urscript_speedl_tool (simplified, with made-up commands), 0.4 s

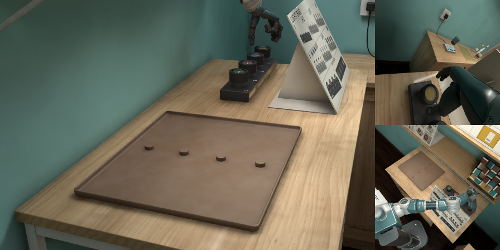R 258 383 1651, 1 100 0, 90 0 44, 81, tips 15 -1 124, 24 94 125, 6 94 125, -10 40 66, -22 40 59. Base. Camera 494, -1 39 92, 100 3 0

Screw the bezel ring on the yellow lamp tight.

speedl(in_tool([0.000, 0.001, -0.019, -0.01, -0.01, -0.70]), a=5)
rq_move(40)
set_thumb([0.000, 0.000, 0.000])
set_index([0.000, 0.000, 0.000])
set_middle([0.000, 0.000, 0.000])
set_ring([0.000, 0.000, 0.000])
set_little([0.000, 0.000, 0.000])
set_base([0.000, 0.000, 0.000])
